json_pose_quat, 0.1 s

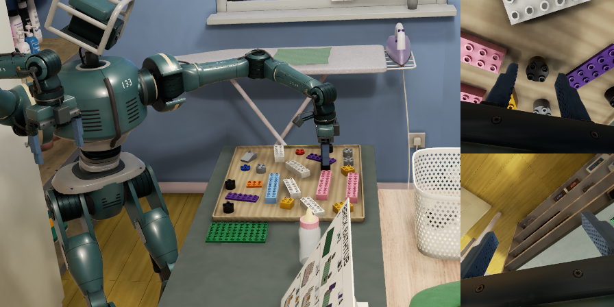R 433 -250 325, 1 0 -100, -35 94 -1, 110. L 384 578 48, -1 0 -100, -83 55 1, 50. Base. Camera 1961 -648 945, -80 45 -40, 52 85 -7
{"right": {"position": [0.433, -0.250, 0.325], "rotation": [0.003, -0.177, 0.984, -0.002], "gripper": 0.110}, "left": {"position": [0.384, 0.578, 0.048], "rotation": [0.002, 0.472, -0.882, -0.003], "gripper": 0.050}, "base": [0.000, 0.000, 0.000]}

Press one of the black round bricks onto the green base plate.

{"left": {"position": [0.385, 0.579, 0.028], "rotation": [-0.001, 0.476, -0.879, -0.003]}}
